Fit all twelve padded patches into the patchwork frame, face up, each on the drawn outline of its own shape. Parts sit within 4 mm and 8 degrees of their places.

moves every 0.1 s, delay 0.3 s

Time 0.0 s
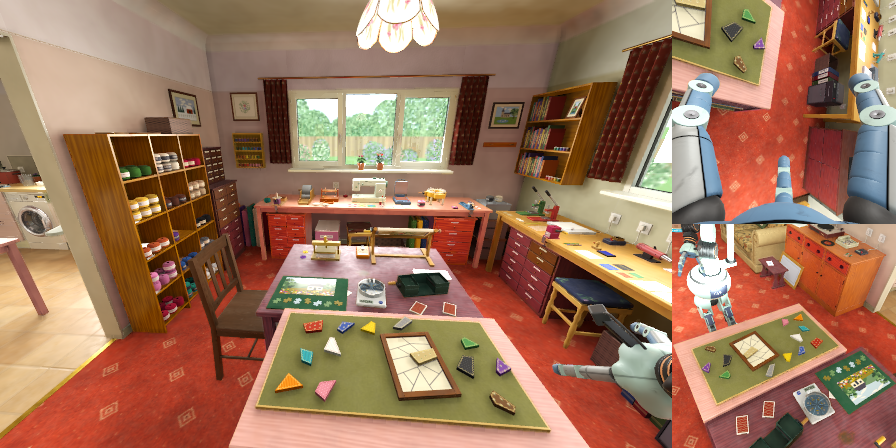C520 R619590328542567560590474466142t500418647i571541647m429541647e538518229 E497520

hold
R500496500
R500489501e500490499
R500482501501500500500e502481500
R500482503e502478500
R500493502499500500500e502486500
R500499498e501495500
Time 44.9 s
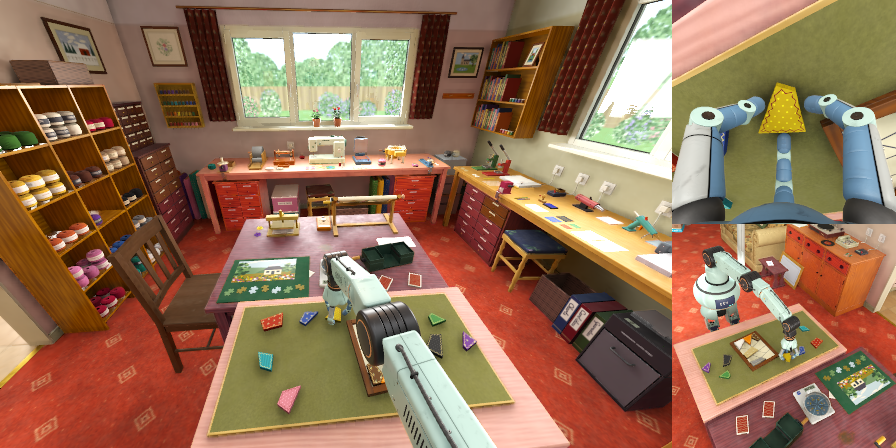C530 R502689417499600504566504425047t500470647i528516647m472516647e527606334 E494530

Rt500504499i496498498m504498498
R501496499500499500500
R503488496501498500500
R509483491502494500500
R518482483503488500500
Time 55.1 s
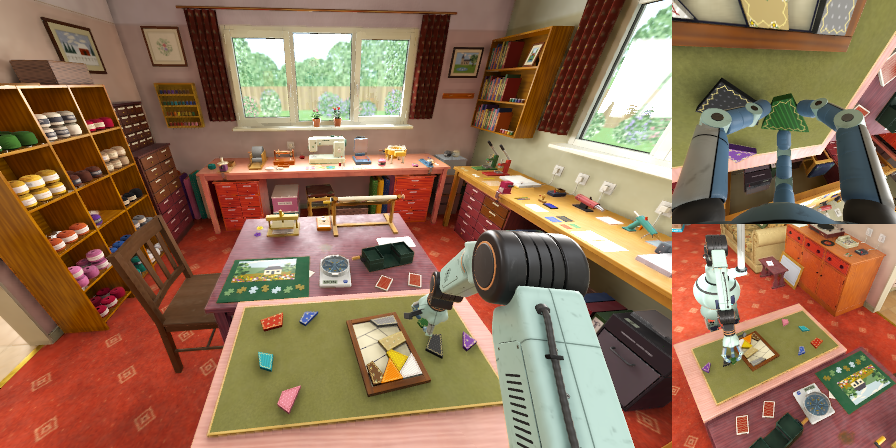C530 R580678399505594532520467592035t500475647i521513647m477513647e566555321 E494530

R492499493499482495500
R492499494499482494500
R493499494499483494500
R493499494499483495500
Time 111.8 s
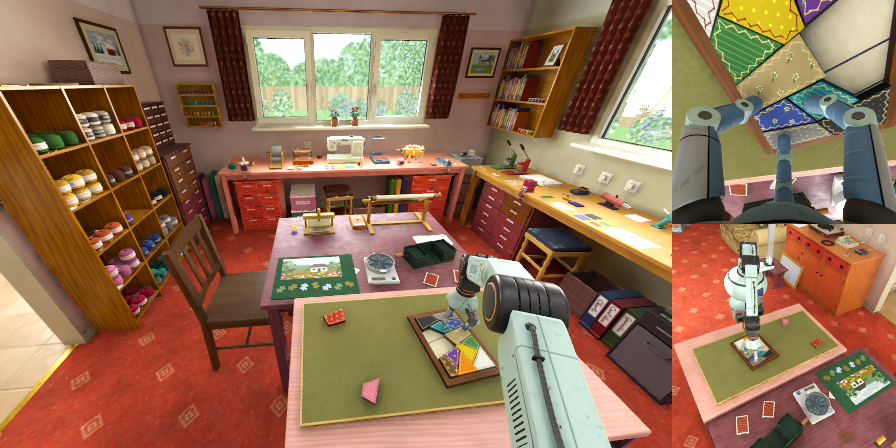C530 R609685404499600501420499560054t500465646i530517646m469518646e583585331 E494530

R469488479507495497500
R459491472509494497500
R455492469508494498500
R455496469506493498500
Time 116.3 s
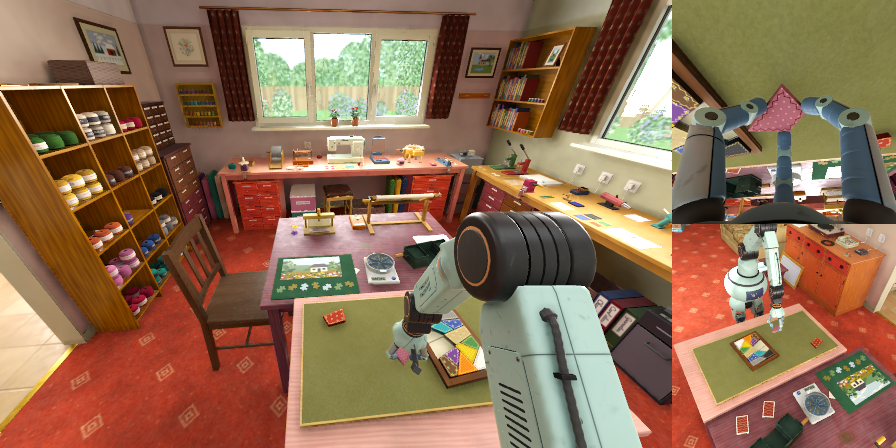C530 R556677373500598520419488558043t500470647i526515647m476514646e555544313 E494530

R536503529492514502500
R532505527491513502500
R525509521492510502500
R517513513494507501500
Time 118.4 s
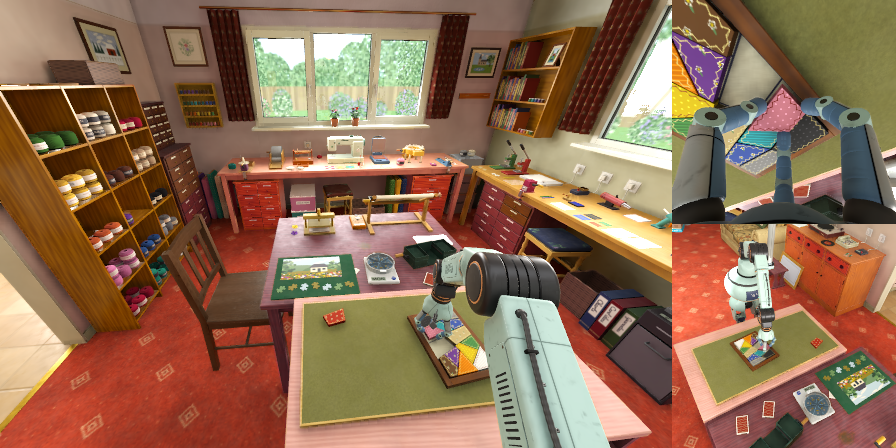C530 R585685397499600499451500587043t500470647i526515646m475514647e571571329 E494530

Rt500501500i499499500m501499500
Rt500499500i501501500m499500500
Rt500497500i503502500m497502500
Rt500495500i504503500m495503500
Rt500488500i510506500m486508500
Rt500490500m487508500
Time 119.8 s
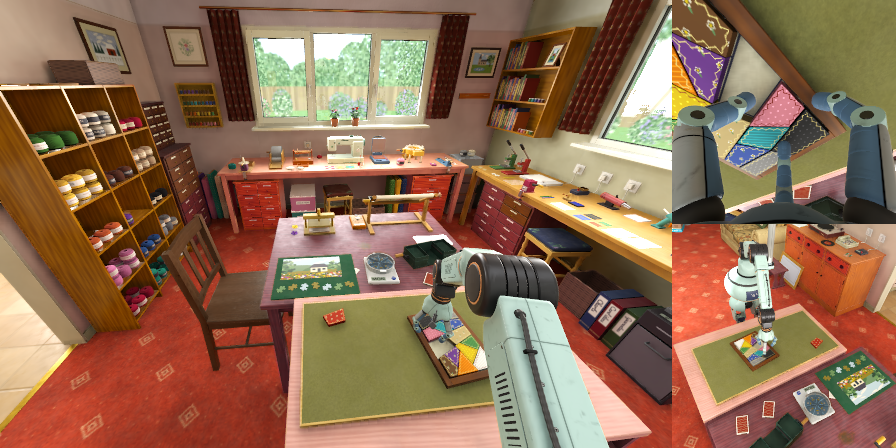C530 R585685397499600499451501587074t500457647i537521647m458524647e571571329 E494530

R474493504513488497500
R473495504513487497500
R471497505512486497500
R470498505511485496500m501500500
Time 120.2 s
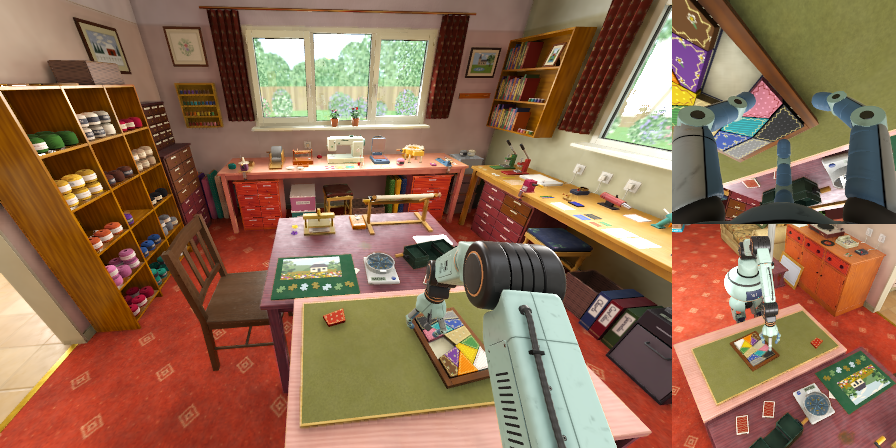C530 R578680399501599514440490580071t500456647i537521647m461522647e567563326 E494530

R467498506510484496500
R465498507508484496500
R464499507506483496500
R462501508504482496500
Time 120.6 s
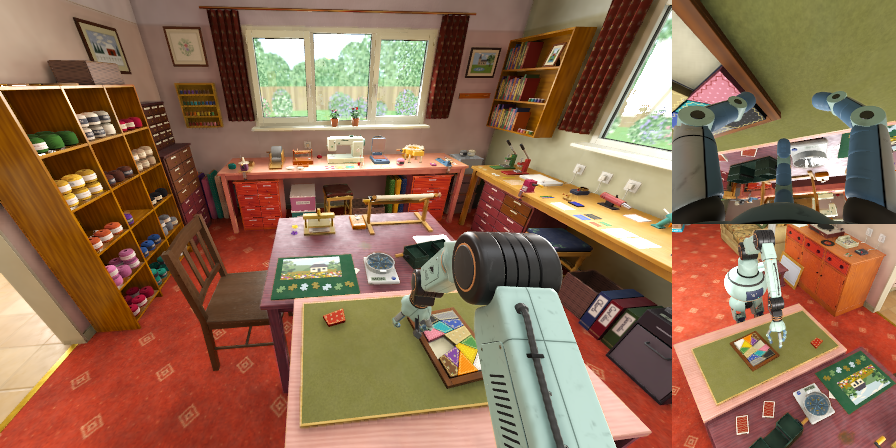C530 R564679401502595531423481561071t500456647i537521647m462522647e560557323 E494530

R461501509502482496500
R461501509500482496500
R461502508500482495500
R461503508499482495500
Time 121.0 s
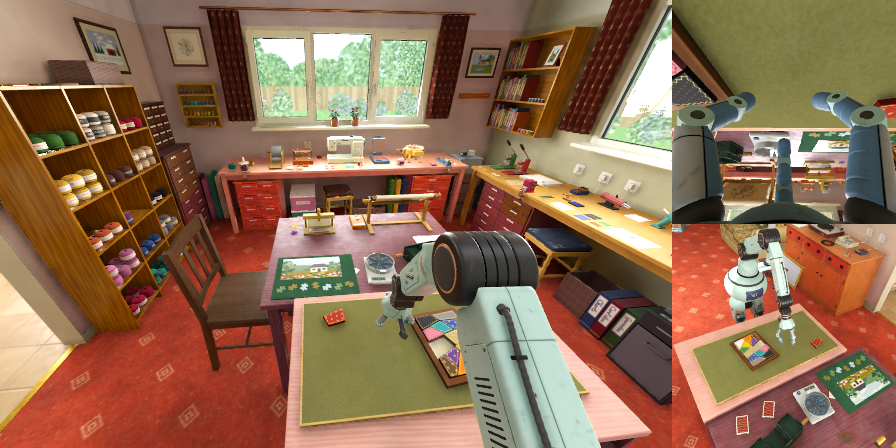C530 R548678405498592539409482538071t500456647i537521647m462522647e552556323 E494530

R462503509497482495500
R465504509494483495500
R466504508492484496500
R467505508490485496500
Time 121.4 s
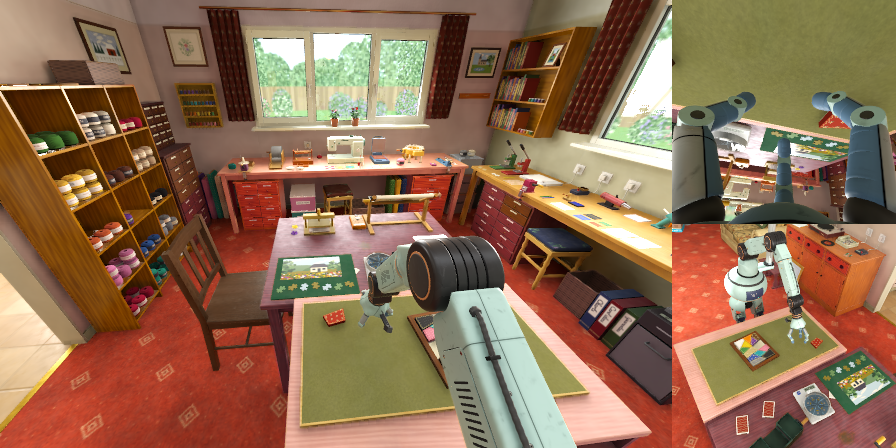C530 R531679409495593537401490512071t500456647i537521647m462522647e544560324 E494530

R470506508489486495500
R472507508488486495500
R473508508488487496500
R476510507488489496500
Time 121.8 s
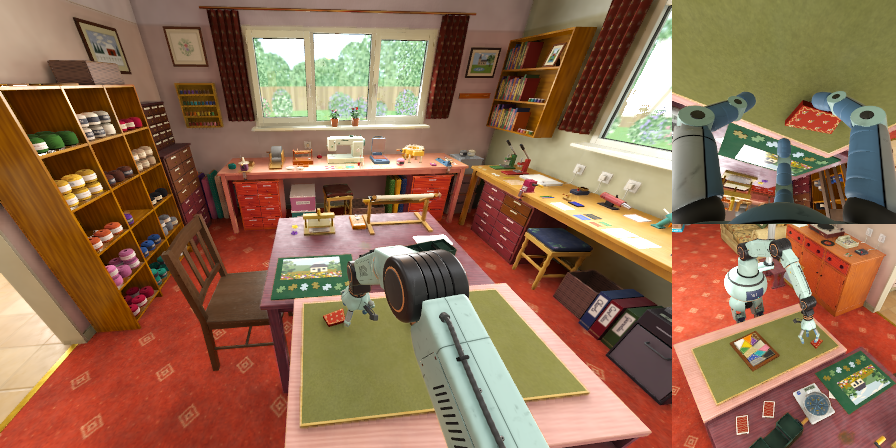C530 R516681412495597523401497488071t500456647i537521647m462522647e536569328 E494530

R482513505491491497500
R490515503495495498500
R495511501497498499500
R498506500
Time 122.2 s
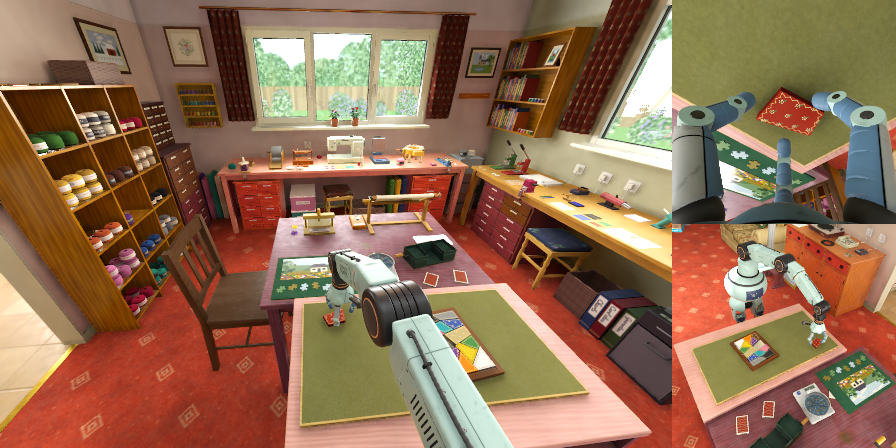C530 R505685414499600504404500470071t500456647i537521647m462522647e529591333 E494530

R500502501
hold
hold
hold
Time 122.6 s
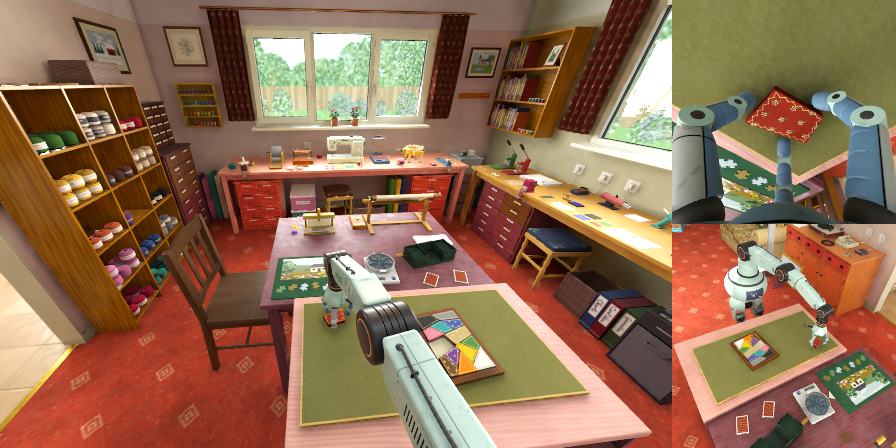C530 R503689414501600500406501467071t500456647i537521647m462522647e527605334 E494530

Rt500510500i496498500m509495500
hold
Rt500506500i496498500m504497500
Rt500503500i496497500m503498500
Rt500501500i496497500m500499500
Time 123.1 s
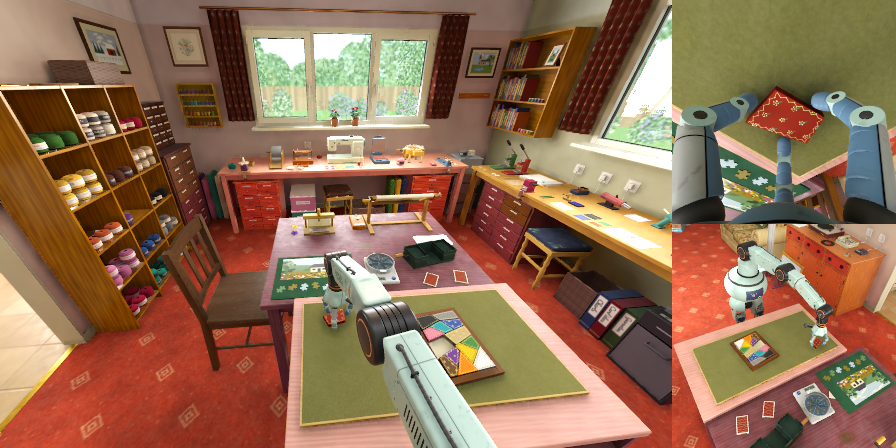C530 R503689415500600500405500467063t500462647i536521647m466520647e527606334 E494530

Rt500503499i498499499m503498499
Rt500505498i496498499m506497498
hold
R501496499501501501500t500504499m505497499
R504490499502503501500m504497499
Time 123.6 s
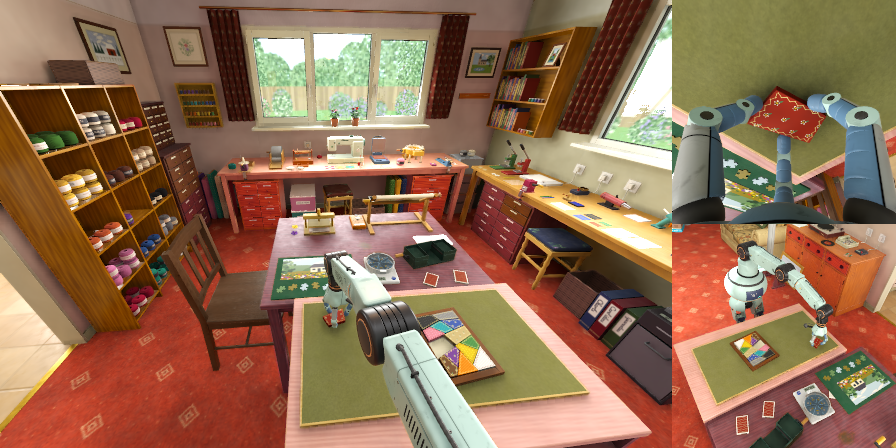C530 R503689415500600500405500467056t500465647i533519647m469518647e527606334 E494530

R508487497503508501500
R513488495505513502500
R516490493506516503500
R518492493507517503500
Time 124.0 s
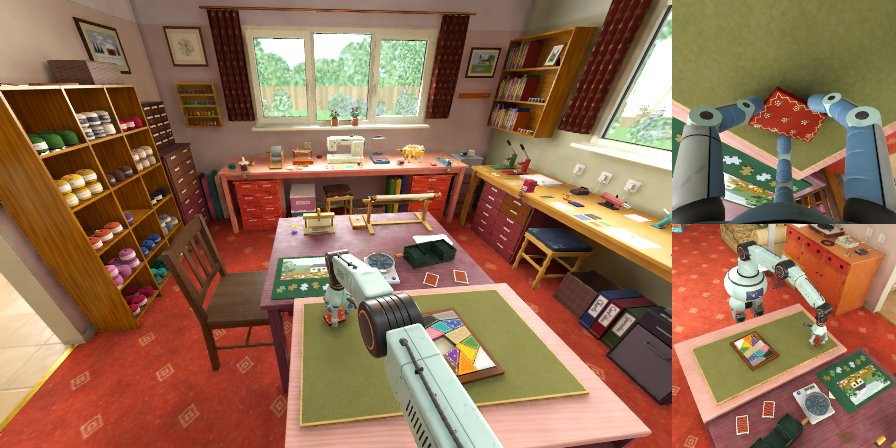C530 R505687414499600502404500471056t500466646i533519647m470518646e528600334 E494530

R517494493507517503500
R517494493506518504500
R518495493506517504500
R518496493505517504500
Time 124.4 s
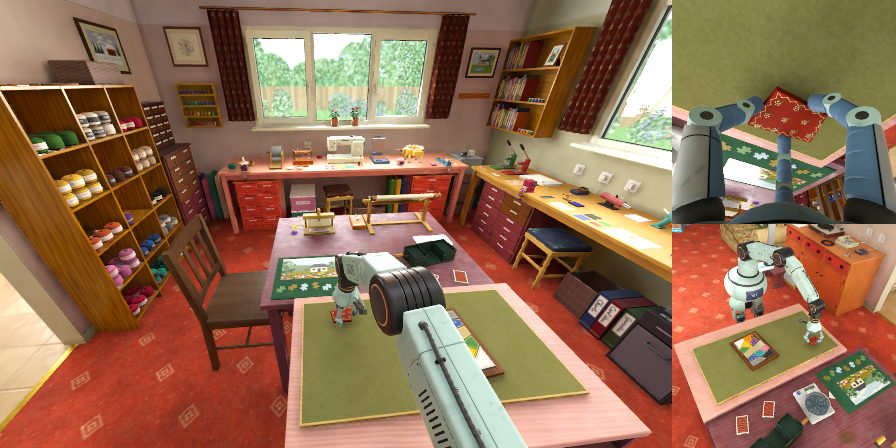C530 R510683412497599511400498491056t500466646i533519647m470518646e532581331 E494530

R517496493505518504500
R518496493504518504500
R518497493504517505500
R518497493504518505500
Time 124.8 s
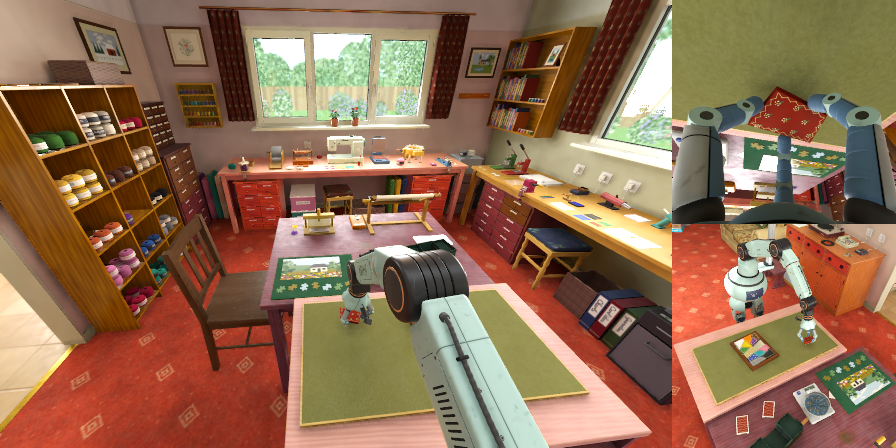C530 R519681409495597522403490521056t500466646i533519647m470518646e536569328 E494530

R518497493503518505500
R518497493502518505500
R518497494502518505500
R519498493502518505500
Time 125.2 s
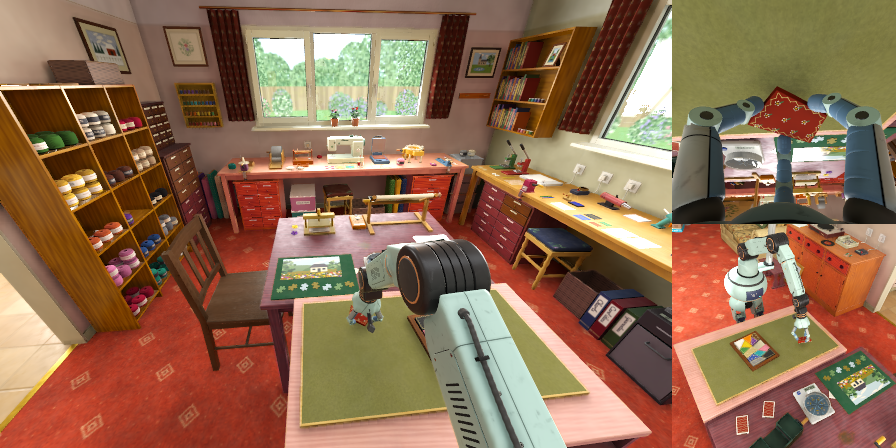C530 R527679406495595530413481546056t500466646i533519647m470518646e540562325 E494530

R519498493501518505500
R518498493500518506500
R519498493500518506500
R519498493500518505500
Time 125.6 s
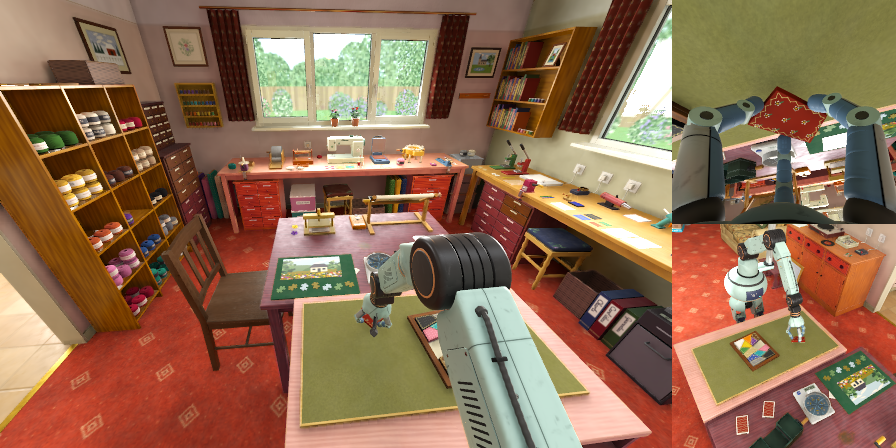C530 R535678403496594534430473566056t500466646i533519647m470518646e544558323 E494530

R518498493500518505500
R518498494500519505500
R518498494499518505500
R519499494499518506500
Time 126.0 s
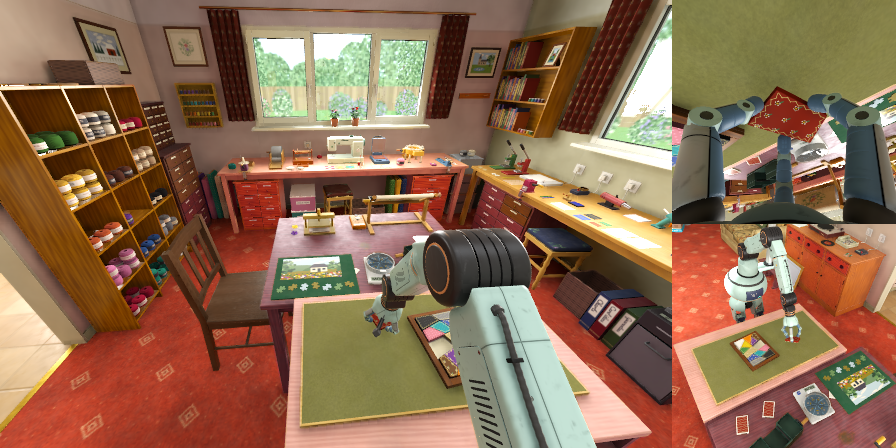C530 R543677400498594535454468583056t500466646i533519647m470518646e548555321 E494530

R519499493500519506500
R519499493500519505500
R518499493499518505500
R518499493499518505500i495499499
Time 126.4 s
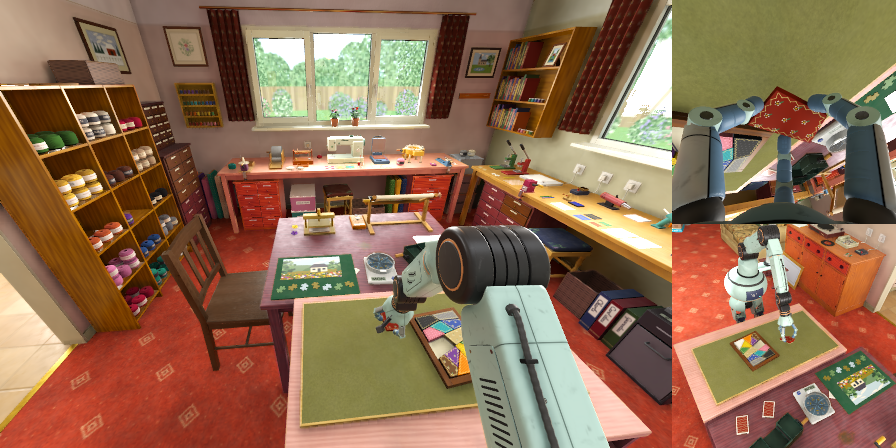C530 R552677398499594535482465592056t500466646i533519647m470518646e552552320 E494530

R519499494499517505500
R519499494498518505500
R518500494497518505500
R518500494496518505500
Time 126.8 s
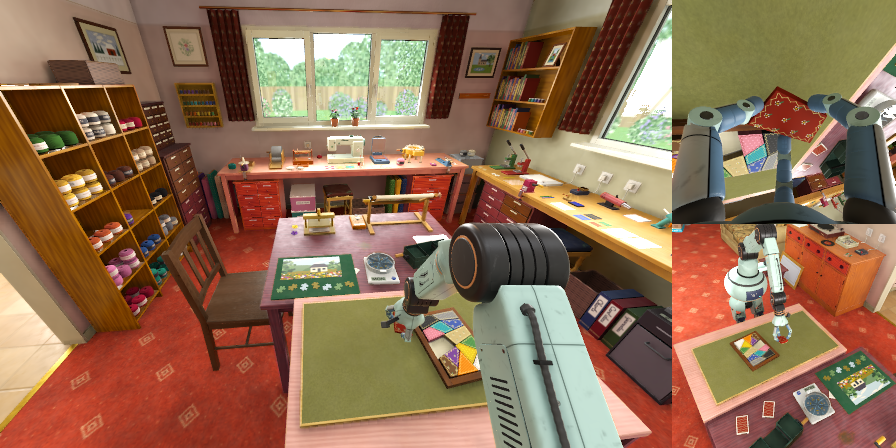C530 R560676395501594534511466593056t500466646i533520647m470518646e556551319 E494530

R518500494496518505500
R518500494496518504500
R518501494495517504500
R518501494494517504500
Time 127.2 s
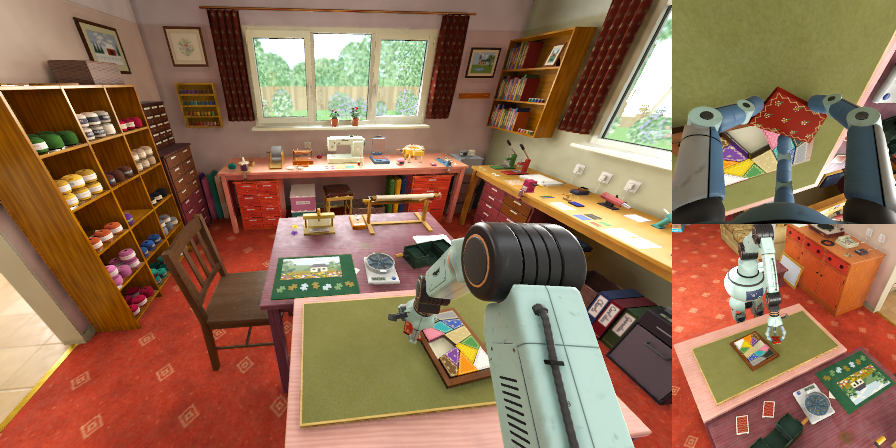C530 R567676392502595530535471589056t500466646i533520646m469518647e560550318 E494530

R517501495494517504500
R517501495494518503500i496497499
R517501495494518503500
R517502494493517503500
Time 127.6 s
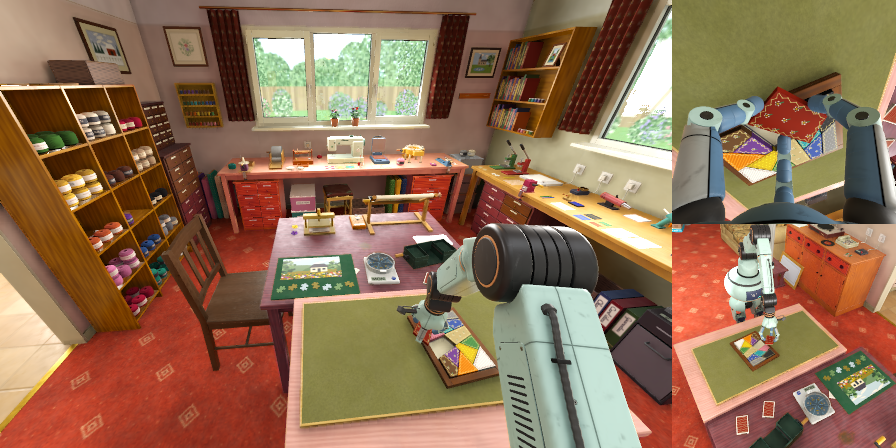C530 R576676389503598521562482576056t500466646i532520646m469518647e564551318 E494530

R517504495493517503500
R517505496493517503500
R514507496493514502500
R510511497495510501500
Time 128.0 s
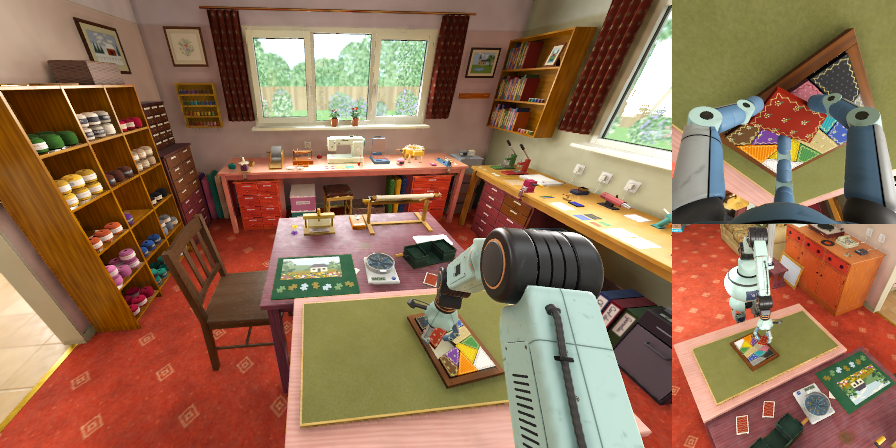C530 R583677386502599510581492558055t500466646i533519646m469518646e568554320 E494530

R505511498497506501500
R502507499
hold
R500501500
